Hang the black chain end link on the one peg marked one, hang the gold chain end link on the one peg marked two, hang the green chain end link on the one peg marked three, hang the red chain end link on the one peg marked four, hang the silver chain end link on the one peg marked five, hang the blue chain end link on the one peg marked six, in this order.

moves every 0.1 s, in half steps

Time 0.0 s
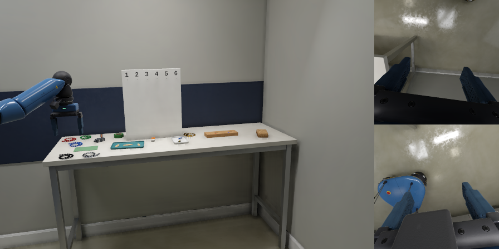C513 R373578547500600500599500512094e333543481 L265578562500600500401500488094e232531490

hold
R491506495
R478516486498498499500
R459534474496494500500
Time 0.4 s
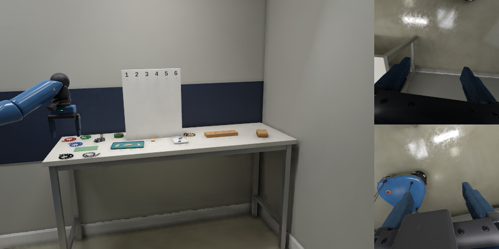C513 R371580545500600499599500513094e331544480 L265578562500600500401500488094e232531490

R439550461493490501500
R427560450491488500500
R423562448491486500500
R423564450491484500500
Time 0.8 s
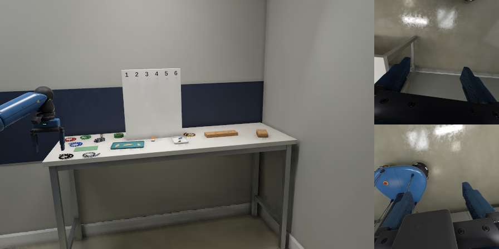C513 R353594534501600492597501523094e322548468 L265578562500600500401500488094e232531490

R423564450493482501500
R423564448493482501500
R422564447495480502500
R423564450495476502500
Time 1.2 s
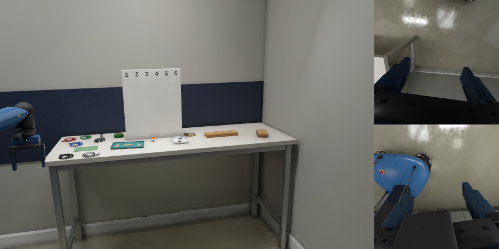C513 R336609522502599487593503538094e316549454 L265578562500600500401500488094e232531490

R426562452496476503500
R438550458498480504500
R457534470498486504500
R476520485498492504500
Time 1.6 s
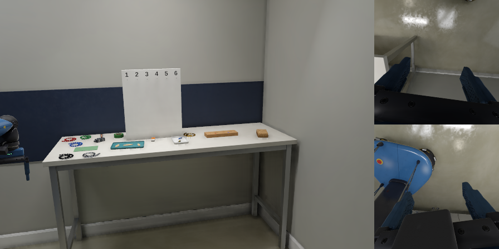C513 R324619514503599485587505550094e315549445 L265578562500600500401500488094e232531490

R491508495499496502500
hold
hold
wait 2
B501499500
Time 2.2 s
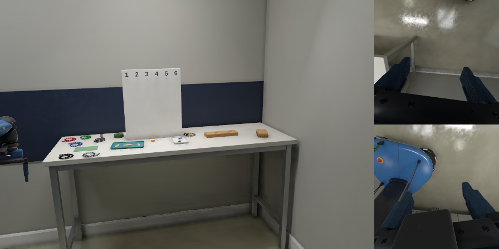C513 R324619514503599485586505551094e315549444 L265578562500600500401500488094e232531490

B502495499
B504490499
B506485499
B508481498
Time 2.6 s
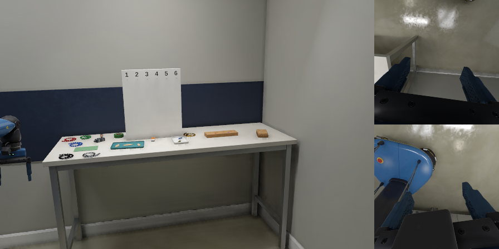C513 R327619516503599485586505551094e319549446 L269578564500600500401500488094e236531492

B509476497
B511472497
B513467497
B515463496
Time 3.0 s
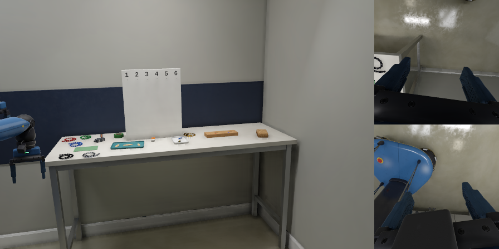C513 R340619522503599485587505550094e331549452 L282578570500600500401500489094e248531499

B516459495
B518456495
B519452495
B521448495
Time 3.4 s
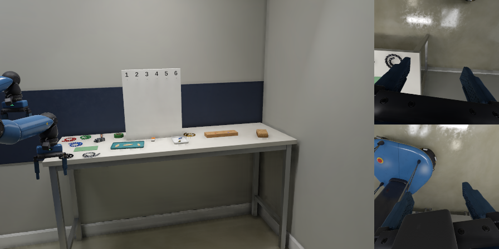C513 R360619531502599485587505548094e350549461 L303578580500600500400500491094e268531509

B522445494
B523443494
B523441494
B524439493
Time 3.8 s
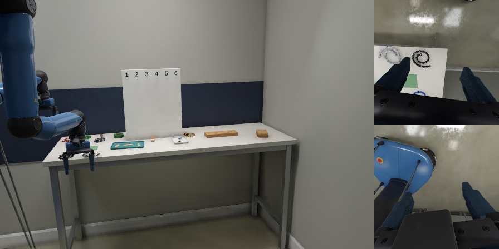C513 R386619542502599485588505547094e374549473 L330578592500600500400500492094e293531522

B525436493
B526435493
B526434493
B527433493
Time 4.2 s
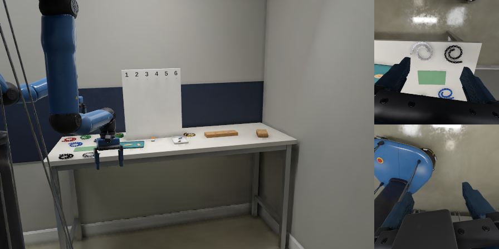C513 R416619554502599485589505545094e403549485 L361578606500600500400500495094e323531536

B527433493
B527433493
B526433493
B526433493
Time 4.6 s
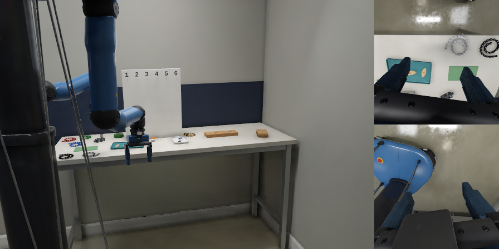C513 R443619565501599485590505543094e432549497 L389578617500600500400500497094e354531550

B526434493
B526436493
B525437493
B524439493
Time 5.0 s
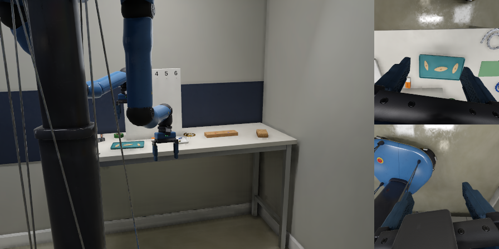C513 R478619577501599485591505541094e462549508 L425578631500600500400500499094e384531563

B523441494
B523444494
B522447494
B520450495
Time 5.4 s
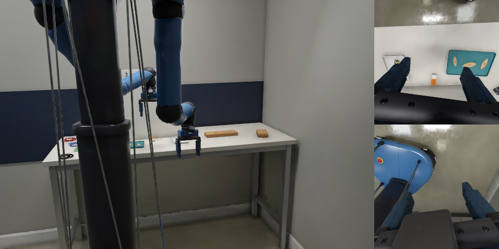C513 R505619586501599485592505539094e487549518 L453578641500600500400500501094e410531574

B518453495
B517457495
B516461496
B514465497
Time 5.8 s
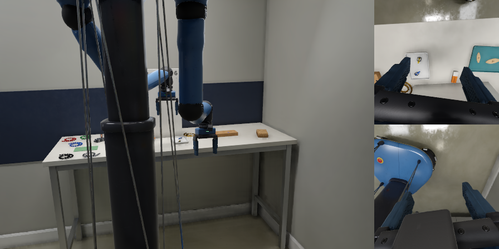C513 R525619593500599485592505538094e507549524 L475578648500600500400500502094e431531582

B512468497
B511473497
B509478497
B507483498
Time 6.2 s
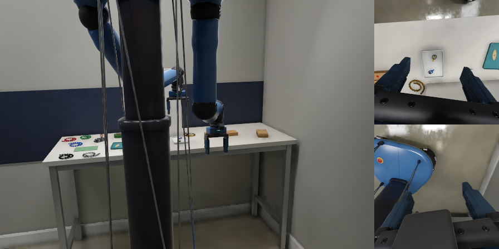C513 R539620597500599485593506537094e519549528 L489578653500600500400500503094e444531587

B505487499
B503492499
L496498498
hold
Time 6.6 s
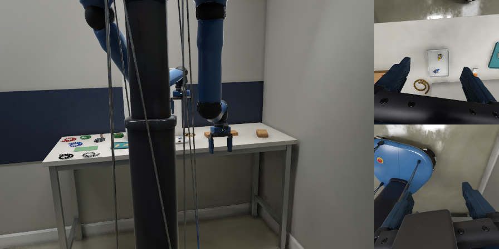C513 R543619598500599485593505537094e523549530 L493578654500600500400500504094e448531588

hold
hold
hold
hold
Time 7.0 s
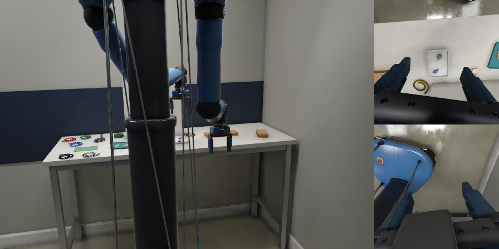C513 R542619597500599485593505537094e523549530 L492578653500600500400500504094e448531588

hold
R500508500e500508500 L500506500e500508500
R498522499e500522500 L498522499e500522500
R498534499e500536500 L498536499e500536500
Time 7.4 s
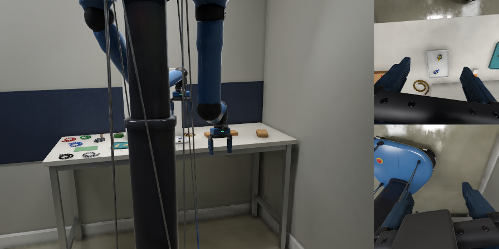C513 R542622597500599485593505537094e523551530 L492581653500600500400500504094e448533588

R500546500e500542500 L500548500e500542500
R502552501e501542503 L502552501e500542500
R502544501e499540502 L500544500e500540500
R500538500e500540500 L500538500e500540500
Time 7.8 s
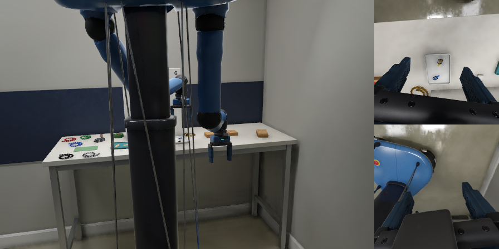C513 R543632598500599485593505537094e523560530 L492591654500600500400500504094e448543588

R498538499e500540500 L500538500e500540500
R498538499e500540500 L498538499e500540500
R500534500e499540497 L498534499e500540500
R500522500e499534497 L500522500e502534501
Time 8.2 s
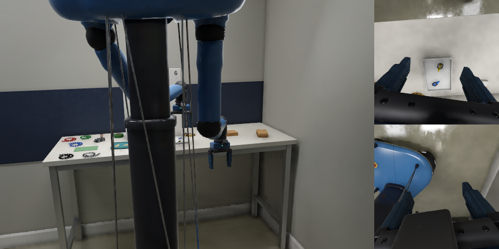C513 R542641598500599485593505537094e523569530 L492600654500600500400500504094e448552588

hold
hold
hold
hold
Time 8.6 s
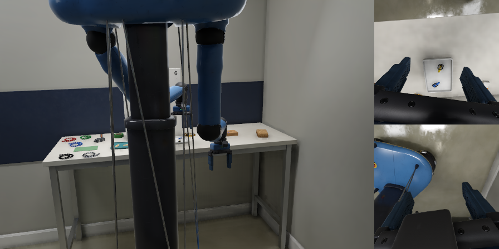C513 R542642598500599485593505537094e523571530 L492601654500600500400500504094e448553588

hold
L482500495502506501500
L459498492504512502500
L429496485504518505500
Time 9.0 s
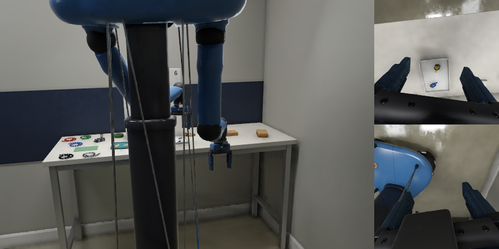C513 R542642598500599485593505537094e523571530 L488600653499600501400499508094e446556586

L404496481506524506500
L392496477506528506500
L390496478506526506493
L390496478507524508500
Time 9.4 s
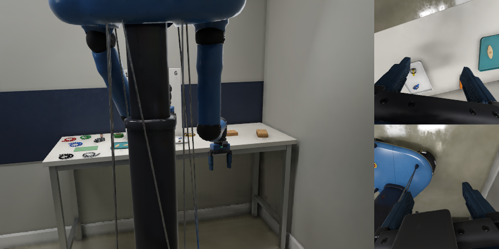C513 R542642598500599485593505537094e523571530 L465599648497600507404495527094e434564575

L388496477506524510481
L388494477506522510500
L386494476503520511488
L386496476502520513500
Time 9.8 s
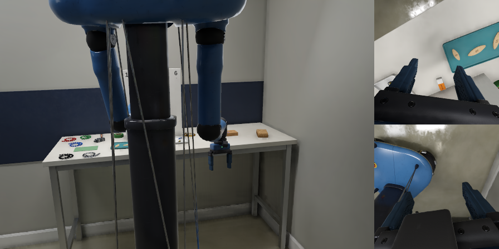C513 R542642598500599485593505537094e523571530 L441598643491599512411487543063e424569564

L386496476501518512489
L386496476498516512500
L387494474498514512489
L387494474495512513500
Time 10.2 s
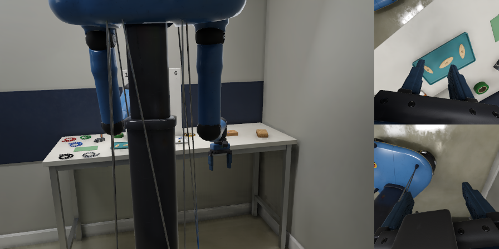C513 R542642598500599485593505537094e523571530 L416597637485598513418480554041e419571556

L384494475494510515488
L384492475493510512500
L386490476492510511489
L386490476491510513500
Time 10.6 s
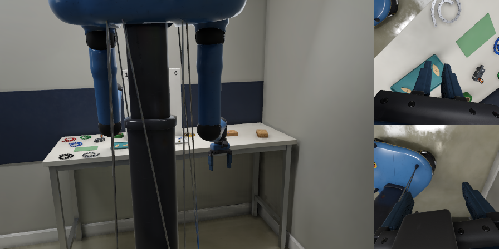C513 R542642598500599485593505537094e523571530 L390595631478597510425477562018e416571553

L385490477491510513496
L385492477489510512500
L386494476487512511500
L386500476485514508500
